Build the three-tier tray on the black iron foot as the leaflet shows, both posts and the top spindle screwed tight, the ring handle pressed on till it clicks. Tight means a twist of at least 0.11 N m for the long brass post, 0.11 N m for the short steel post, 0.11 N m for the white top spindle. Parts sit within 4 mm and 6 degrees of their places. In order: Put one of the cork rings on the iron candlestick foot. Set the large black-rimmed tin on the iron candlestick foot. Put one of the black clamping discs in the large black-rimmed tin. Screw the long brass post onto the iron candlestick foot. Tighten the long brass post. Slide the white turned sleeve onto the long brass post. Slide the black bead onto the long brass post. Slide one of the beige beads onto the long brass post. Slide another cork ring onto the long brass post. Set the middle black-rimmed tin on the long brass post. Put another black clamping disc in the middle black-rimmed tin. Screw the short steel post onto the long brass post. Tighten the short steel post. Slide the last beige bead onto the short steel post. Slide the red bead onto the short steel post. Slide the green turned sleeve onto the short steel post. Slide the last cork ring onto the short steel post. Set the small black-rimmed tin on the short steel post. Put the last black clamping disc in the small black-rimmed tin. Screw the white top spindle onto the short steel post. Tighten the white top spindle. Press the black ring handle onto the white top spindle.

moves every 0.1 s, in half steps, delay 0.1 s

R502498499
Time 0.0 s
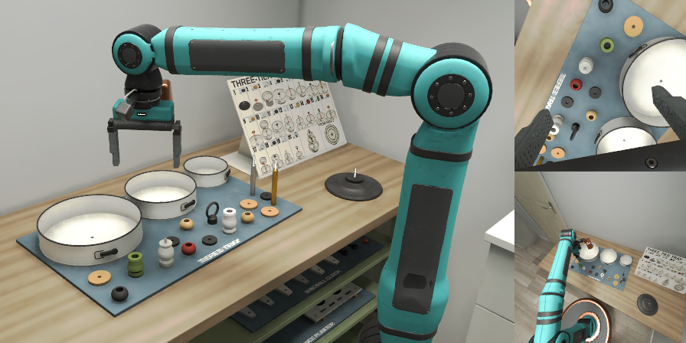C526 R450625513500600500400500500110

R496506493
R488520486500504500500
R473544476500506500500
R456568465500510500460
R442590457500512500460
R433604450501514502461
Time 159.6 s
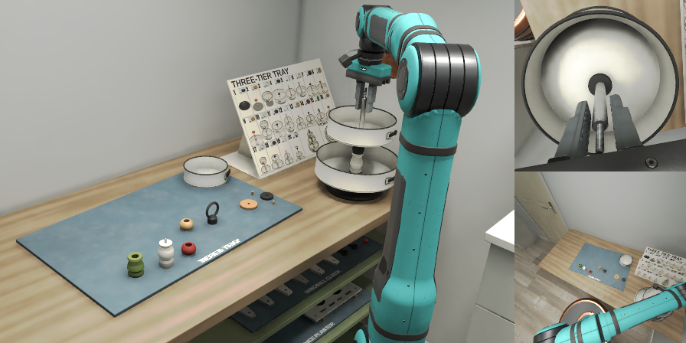C526 R578628618500600500423500564023

R499498498500342500500
R499498498500342500500
R499498498500340500500
R501498497501340502500
R502498499501342502500
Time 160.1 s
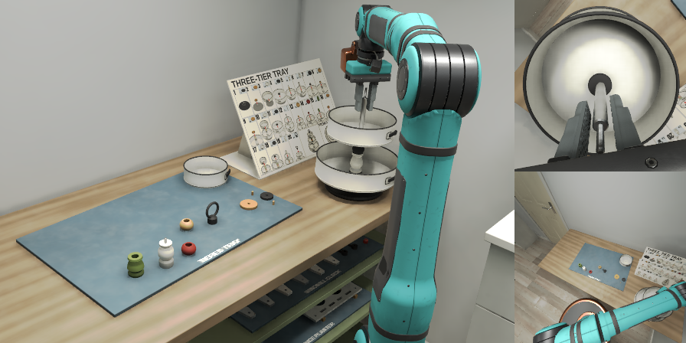C526 R578627618500600500406500466023

R502498499501342502500
R500498500500342500500
R499498498500342500500
R499498498500340500500
R501498497500340500500
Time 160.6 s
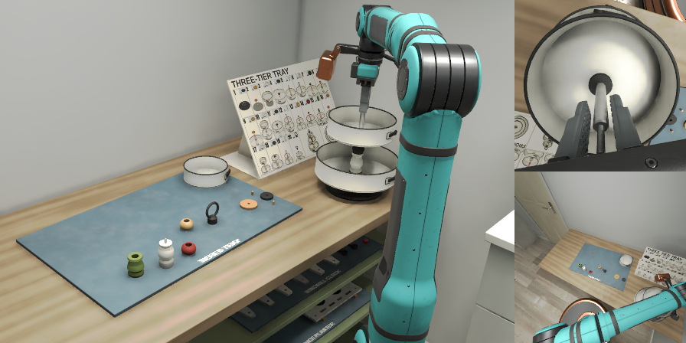C526 R578627618500600500481500402023

R501498497500340500500
R499498498500342500500
R499498498499342498500
R500498500499350498500
R500498500499388498500
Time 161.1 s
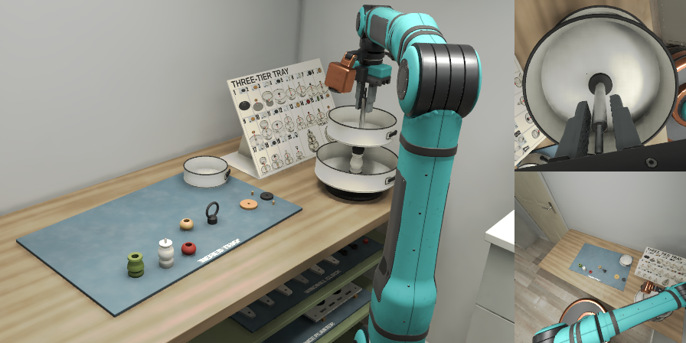C526 R578627618500600500575501434023

R502498499500432500500
R501498497
hold
hold
R499498498500500500477
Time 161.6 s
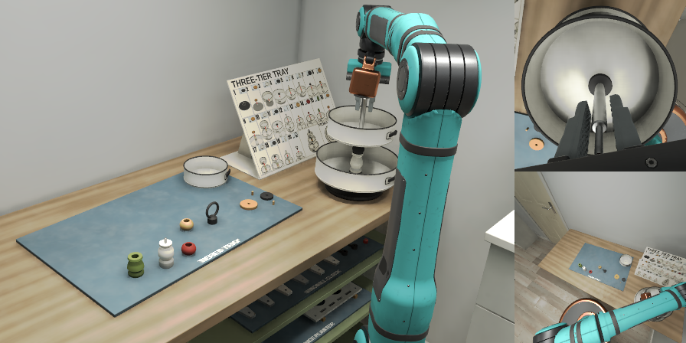C526 R578627618500600500598500478023

hold
hold
hold
R501498497500508500500
R501498497500546500500
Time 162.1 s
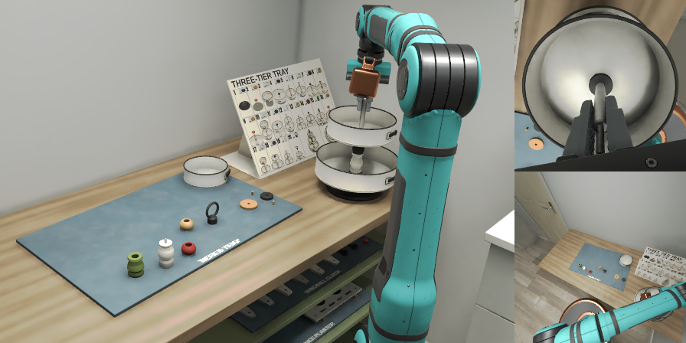C526 R578627618500600500598500478013

R501498497500592500500
R501498497500630500500
R501498497500650500500
R501498497500656500500
R501498497500660500500
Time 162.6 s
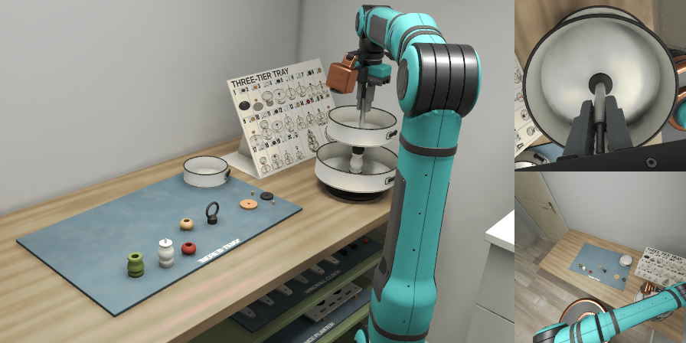C526 R578627618500600500565500424013

R501498497500660500500
R502498499500660500500
R502498499500660500500
R502498499500660500500
R499498498500660500500
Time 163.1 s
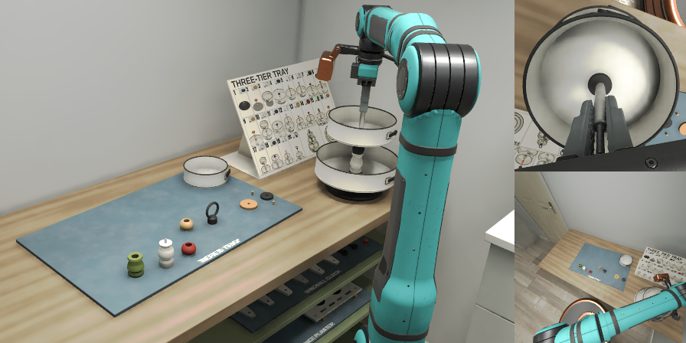C526 R578628618500600500467500406013

R500498500500660500500
R500498500500660500500
R502498499500660500500
R502498499500660500500
R502498499500660500500
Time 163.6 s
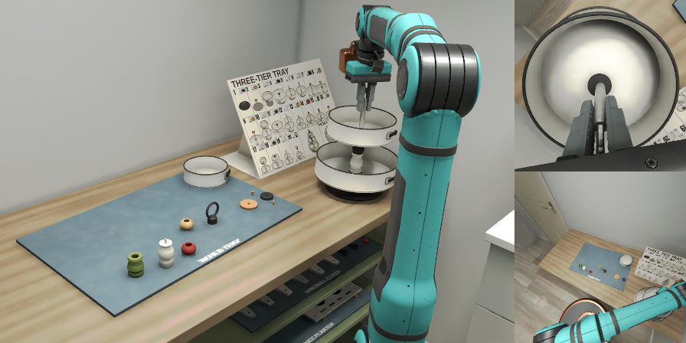C526 R578628618500600500402500482013

R502498499500660500500
R502498499500660500500
R502498499500658500500
R502498499500658500500
R502498499499660498500
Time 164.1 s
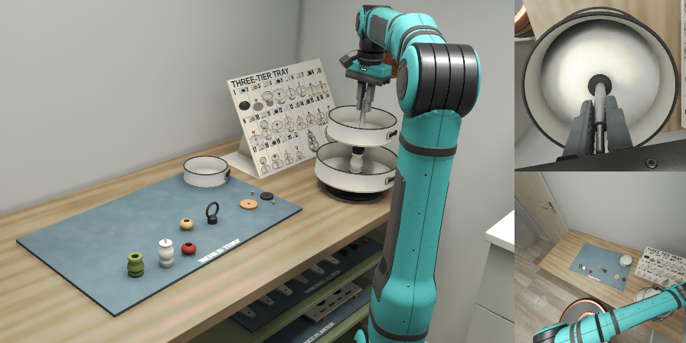C526 R578628618500600500435500576013

R502498499499660498500
R502498499500660500500
R502498499500660500500
R502498499500660500500
R502498499500660500500
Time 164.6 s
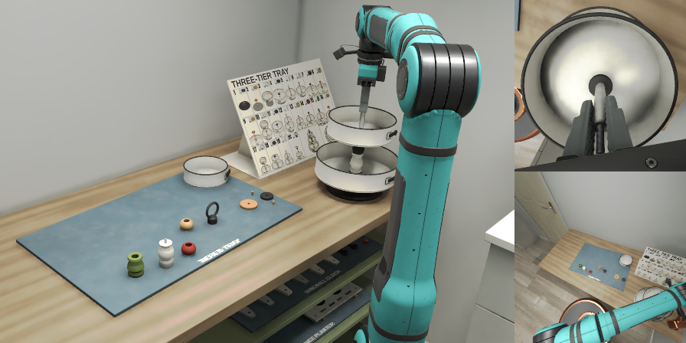C526 R578628618500600500533500595013

R502498499500660500500
R502498499500652500500
R502498499500614500500
hold
hold
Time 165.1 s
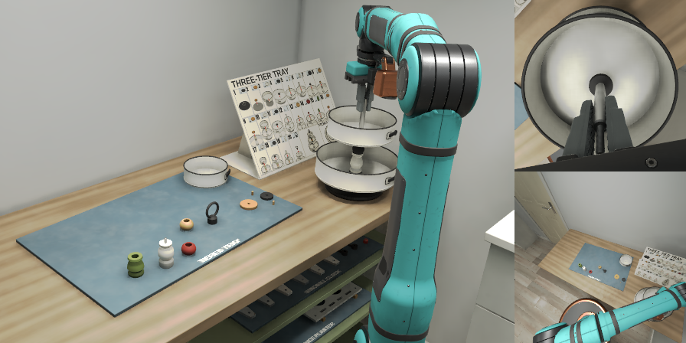C526 R578628618500600500596500529013

hold
hold
hold
R501498497500500500510
hold
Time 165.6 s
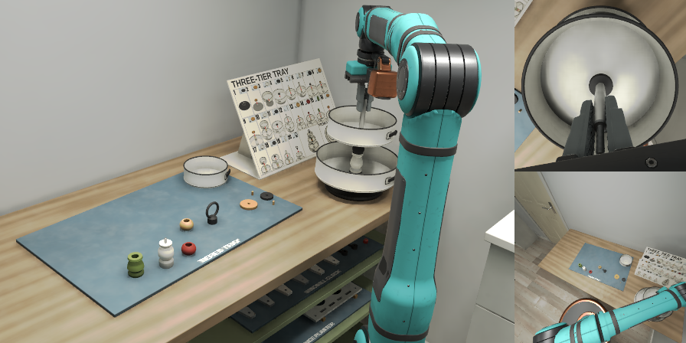C526 R578628618500600500598500521013

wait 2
R501496497500492500500
R501496497500456500500
R500498500500414500500
R499498498500378500500
R499498498500360500500
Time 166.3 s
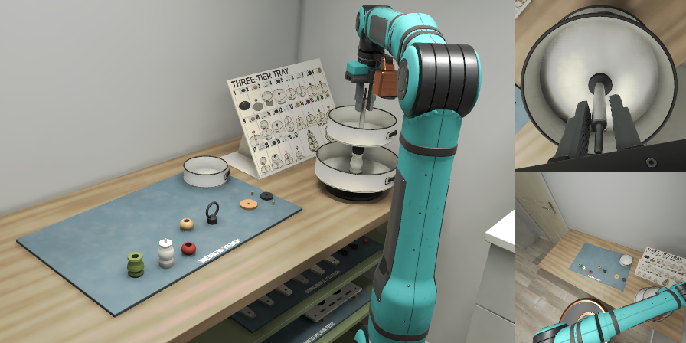C526 R578628618500600500593500536023

R499498498500354500500
R501498497500352500500
R501498497500350500500
R501498497502350499500
R501496497502350499500
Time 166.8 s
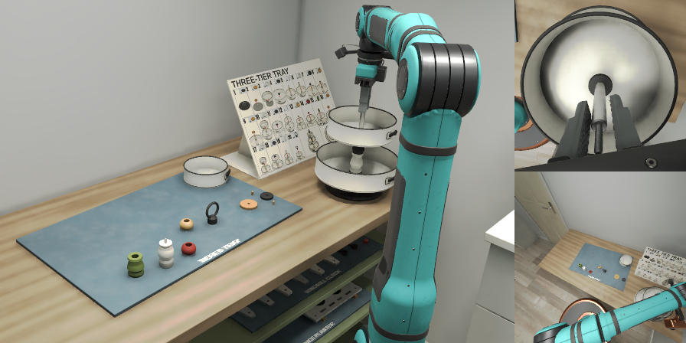C526 R578628618500600499526501597023

R499498498503352501500
R499498498500352500500
R499498498500352500500
R501498497500350500500
R501498497501350502500
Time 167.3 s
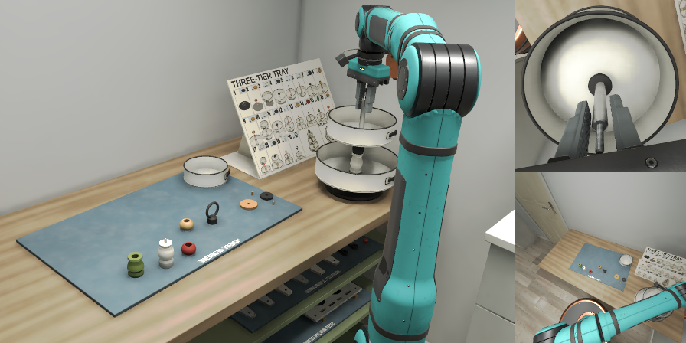C526 R578628618500600500435500576023

R501498497501350502500
R501498497501352502500
R499498498500352500500
R499496498500352500500
R500498500500350500500
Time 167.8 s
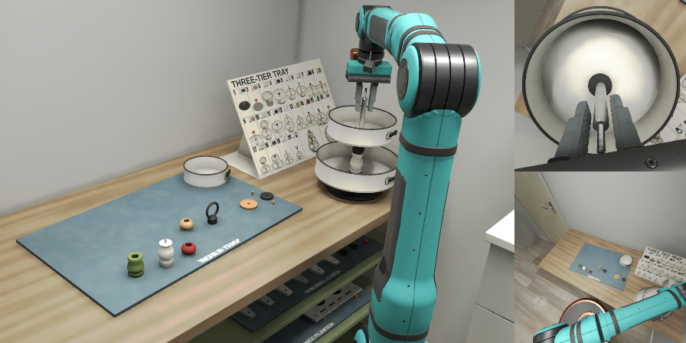C526 R578628618500600500401500488023

R502498499501350502500
R502498499501350502500
R501498497500352500500
R499496498500352500500
R499498498500352500500
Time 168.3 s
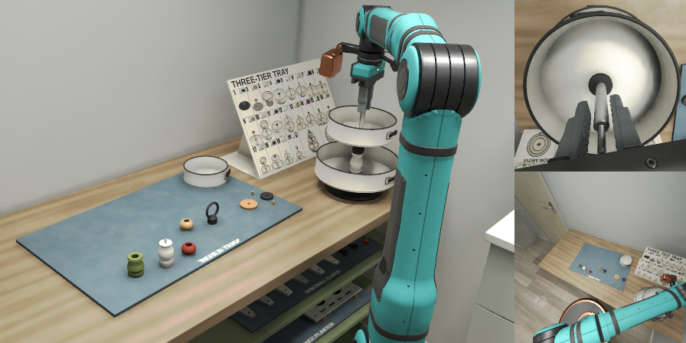C526 R578628618500600500454500411023

R499498498500350500500
R501498497500350500500
R501498497500350500500
R501498497500350500500
R500498500499352498500
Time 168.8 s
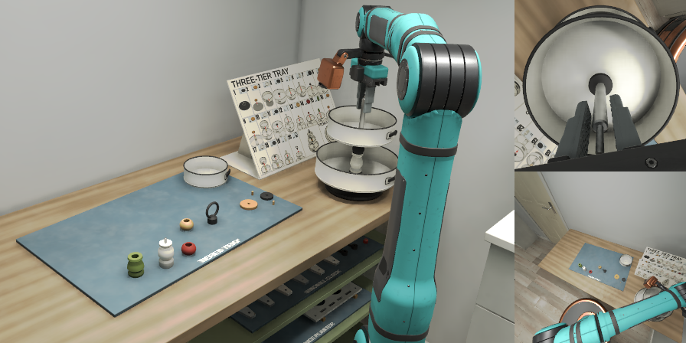C526 R578628618500600501548501412023

R500498500499358498500
R499498498499394498500
hold
hold
R501498497500492500500
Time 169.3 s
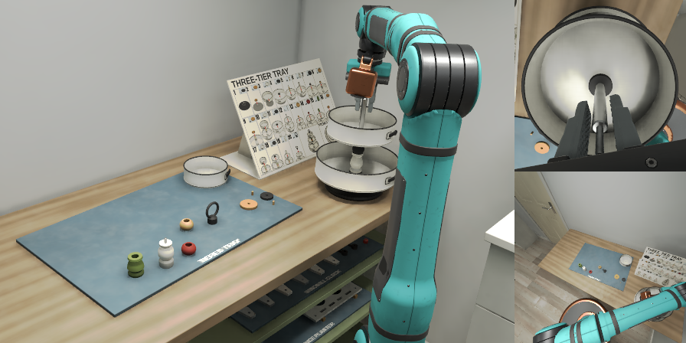C526 R578628618500600500597500475023

hold
R502498499500500500477
hold
R499496498
hold
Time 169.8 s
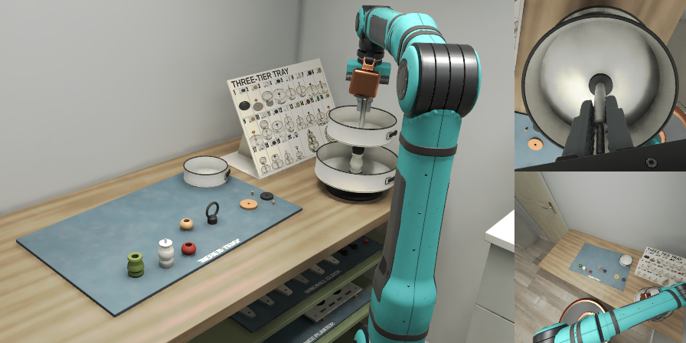C526 R578628618500600500598500479013

R501496497500508500500
R501496497500546500500
R501498497500592500500
R501498497500630500500
R501498497500650500500
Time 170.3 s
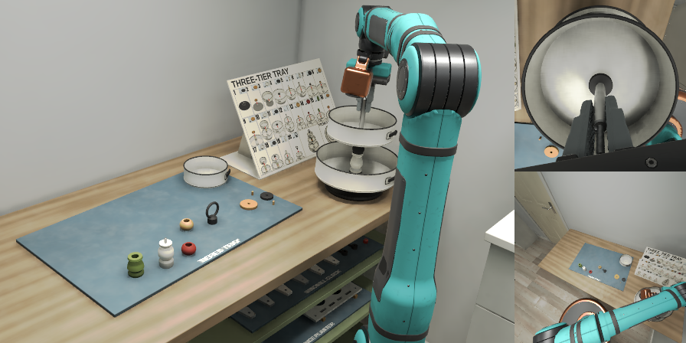C526 R578628618500600500589500455013

R502498499500656500500
R502498499500658500500
R502498499500658500500
R501498497500660500500
R501498497500660500500
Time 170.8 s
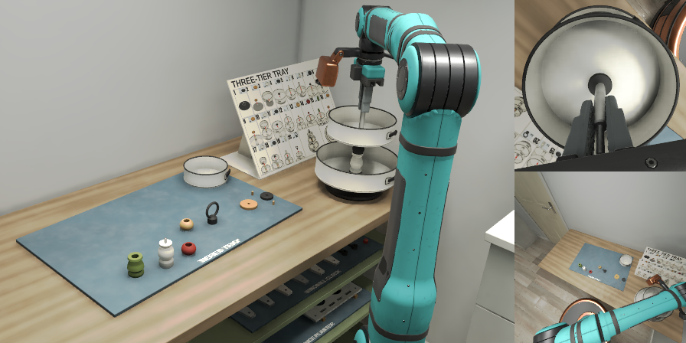C526 R578628618500600500509500400013

R501498497500660500500
R500498500500660500500
R500498500500660500500
R500498500500660500500
R502498499502660499500
